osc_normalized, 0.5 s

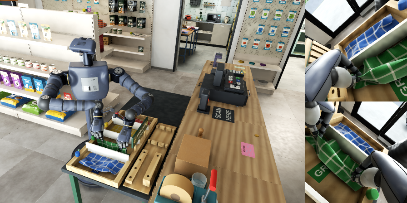R 524 53 66, 7 17 -98, 93 -38 0, 0, tips 14 43 125, 17 54 126, 7 45 63, -10 43 56, -22 42 51. L 641 167 68, 0 0 -100, -82 57 0, 0, tips 8 -41 124, 18 -49 125, 6 -45 63, -10 -43 56, -22 -42 51. Base. Camera 1576 58 929, -83 26 -49, 27 96 5

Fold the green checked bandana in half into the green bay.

[-0.051, 0.040, -0.083, -0.017, 0.003, 0.017, 1.00, 0.000, 0.000, 0.000, 0.000, 0.000, 0.000, 0.000, 0.000, 0.000, 0.000, 0.000, 0.000, 0.000, 0.000, 0.000, -0.021, 0.007, -0.090, -0.001, -0.006, -0.001, 1.00, 0.000, 0.000, 0.000, 0.000, 0.000, 0.000, 0.000, 0.000, 0.000, 0.000, 0.000, 0.000, 0.000, 0.000, 0.000, 0.000, 0.000, 0.000]
